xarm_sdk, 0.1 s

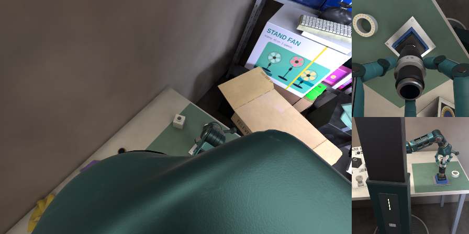R 188 -317 159, 1 0 -100, -51 86 0, 49, tips 0 -34 152, 28 16 152, -28 16 152. Base. Camera 81 -39 915, 37 -28 -89, -61 -79 0
arm.set_servo_cartesian([187.7, -317.3, 158.6, -179.8, 0.2, -149.4])
arm.set_gripper_position(280)
arm.move_thumb(0.0, -33.5, 151.7)
arm.move_index(27.7, 16.0, 152.0)
arm.move_middle(-28.1, 16.2, 152.1)
base.move(0.0, 0.0, 0.0)

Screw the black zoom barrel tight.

arm.set_servo_cartesian([187.4, -317.0, 158.5, -180.1, 0.1, -133.1])
arm.set_gripper_position(302)
arm.move_thumb(0.0, -35.5, 151.8)
arm.move_index(28.9, 16.5, 152.0)
arm.move_middle(-29.7, 17.0, 152.2)
